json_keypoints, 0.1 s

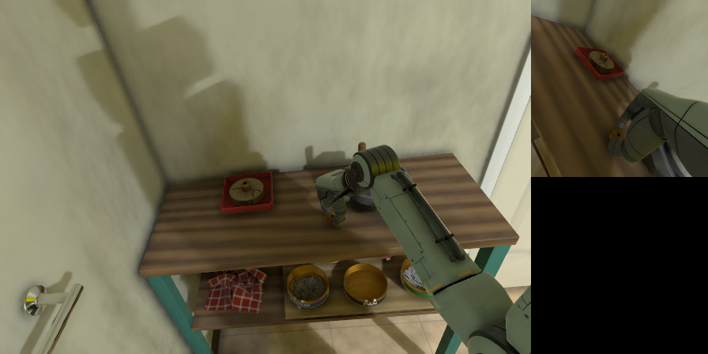R 486 -238 33, 0 0 -100, 87 -49 0, 12, tips 19 33 149, 21 76 150, 8 52 80, -13 49 72. Base. Camera 190 276 647, 55 -56 -62, -78 -61 -14
{"arm": {"points": [485.2, -238.1, 152.5, 471.9, -229.9, 32.5, 499.5, -245.6, 32.6], "thumb": [19.0, 33.3, 148.8], "index": [21.1, 76.1, 150.1], "middle": [8.2, 52.1, 80.2], "ring": [-13.2, 48.6, 71.8]}, "base": [0.0, 0.0, 0.000]}

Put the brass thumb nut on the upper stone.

{"arm": {"points": [484.4, -240.1, 195.1, 476.0, -235.2, 75.0, 493.8, -244.3, 75.1], "thumb": [21.3, 52.5, 143.6], "index": [23.8, 57.8, 144.3], "middle": [8.2, 51.9, 77.5], "ring": [-13.2, 49.7, 69.1]}, "base": [0.1, 0.0, 0.000]}
